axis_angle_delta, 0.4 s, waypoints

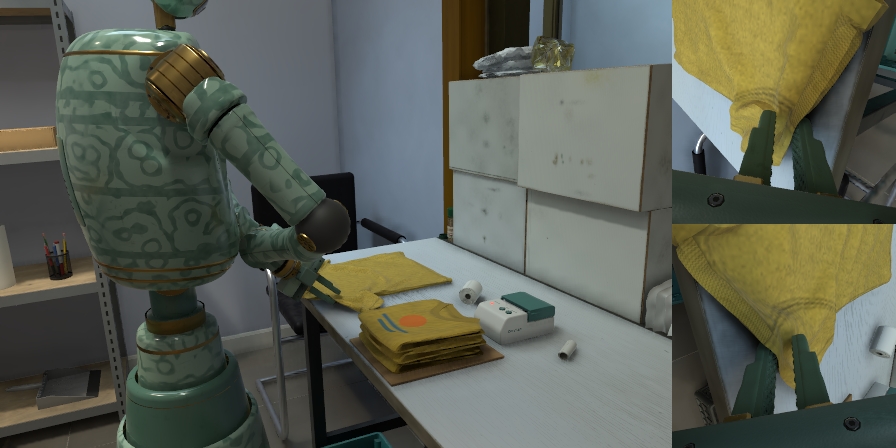R 341 -66 780, 74 1 -67, 66 13 74, 15. L 338 190 780, 74 0 -67, -67 13 -73, 15. Base. Camera -53 -1160 1228, 34 91 -24, 93 -37 -6

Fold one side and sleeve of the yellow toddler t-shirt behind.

right position: -2.3 -0.3 0.8
left position: -2.4 0.2 1.0; rotation: -0.40 -0.85 0.34 0.1
